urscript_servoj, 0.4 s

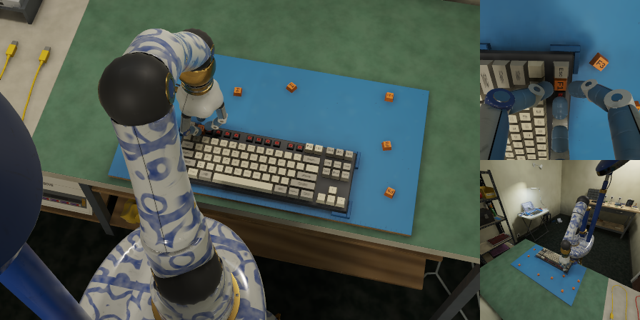R joints -35 19 -26 124 13 40 29, 417 77 914, -1 0 -100, 87 -48 -1, 15, tips 0 -18 146, 16 10 147, -8 5 146. Torso joints 524. Base. Camera -254 -189 2132, 44 13 -89, 22 -97 -3
servoj([-0.6158, 0.3343, -0.4604, 2.1602, 0.2329, 0.6985, 0.5032])
rq_move(229)
set_thumb([0.000, -0.018, 0.146])
set_index([0.016, 0.010, 0.147])
set_middle([-0.008, 0.005, 0.146])
set_torso([0.524])
set_base([0.000, 0.000, 0.0000])

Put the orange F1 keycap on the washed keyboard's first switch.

servoj([-0.6206, 0.3226, -0.4649, 2.1550, 0.2229, 0.7142, 0.5121])
rq_move(227)
set_thumb([0.000, -0.019, 0.146])
set_index([0.015, 0.009, 0.147])
set_middle([-0.009, 0.006, 0.146])
set_base([0.000, 0.000, 0.0007])
